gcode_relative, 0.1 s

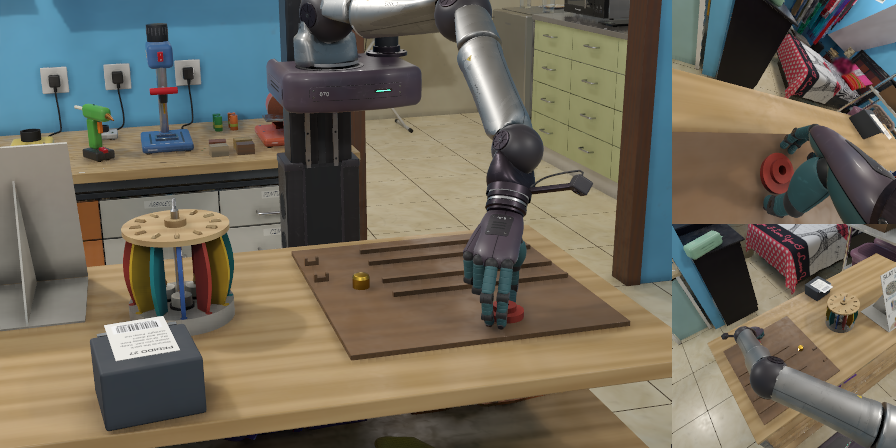R 769 101 22, 0 0 -100, 80 -60 0, 70, tips 15 4 124, 24 90 126, 6 89 125, -10 41 66, -21 39 60. Base. Camera 1966 -395 561, -93 20 -30, 21 98 -3

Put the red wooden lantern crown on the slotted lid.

G91 G1 X0.0 Y-0.3 Z0.3 A0.0 B0.0 C0.0 S68.3
M100 (thumb) -0.2 3.2 -0.4
M100 (index) 0.0 -2.9 -0.1
M100 (middle) 0.0 -2.7 0.4
